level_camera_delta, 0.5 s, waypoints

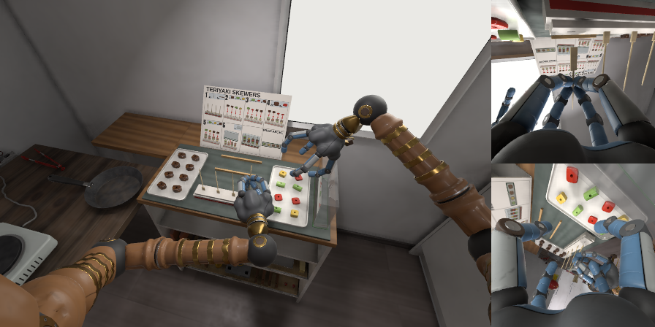R 192 568 582, -52 84 15, -40 -9 -91, 112, tips 0 -66 179, 66 0 179, 0 66 178, -66 0 178. L 15 624 532, -9 18 98, -74 65 -19, 8, tips 0 14 179, 13 0 179, 0 -14 179, -13 0 179. Base. Head 7 45. Camera 759, 0 71 71, 100 0 0

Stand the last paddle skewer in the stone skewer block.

R500500500500500500499t500500500i500500501m500500501r500500501 L502508498499500500492t500498499i497501498m499503499r504499498 B500500500
